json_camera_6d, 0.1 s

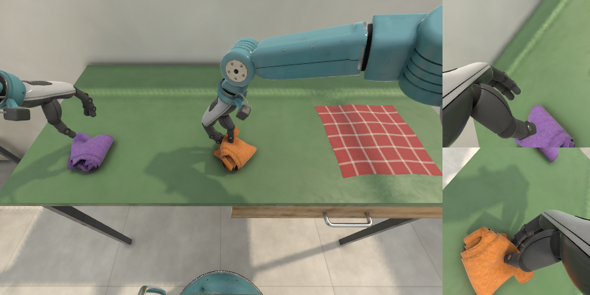R 17 -24 542, 38 61 69, -90 5 44, 6, tips 16 39 125, 22 60 125, 4 60 125. L -344 -63 480, 0 58 81, -25 79 -56, 55, tips 15 -12 125, 21 -82 125, 4 -82 125. Base. Head 0 54. Camera 1286, 0 -58 -81
{"right": {"position": [0.017, -0.024, 0.542], "rotation": [-0.235, 0.789, -0.567, -0.895, 0.051, 0.442], "gripper": 0.006, "thumb": [0.016, 0.039, 0.125], "index": [0.022, 0.060, 0.125], "middle": [0.004, 0.060, 0.125]}, "left": {"position": [-0.344, -0.063, 0.480], "rotation": [0.967, 0.204, -0.150, -0.253, 0.787, -0.563], "gripper": 0.055, "thumb": [0.015, -0.012, 0.125], "index": [0.021, -0.082, 0.125], "middle": [0.004, -0.082, 0.125]}, "base": [0.000, 0.000, 0.000], "head": [0.000, 0.948]}

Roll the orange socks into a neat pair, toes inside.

{"right": {"position": [-0.003, -0.015, 0.558], "rotation": [-0.166, 0.804, -0.571, -0.858, 0.167, 0.486], "gripper": 0.000, "thumb": [0.018, 0.065, 0.112], "index": [0.020, 0.044, 0.119], "middle": [0.005, 0.051, 0.121]}, "left": {"position": [-0.344, -0.063, 0.480], "rotation": [0.967, 0.204, -0.151, -0.254, 0.788, -0.562], "gripper": 0.055, "thumb": [0.015, -0.012, 0.125], "index": [0.021, -0.082, 0.125], "middle": [0.004, -0.082, 0.125]}, "base": [0.000, 0.000, 0.000], "head": [-0.001, 0.948]}
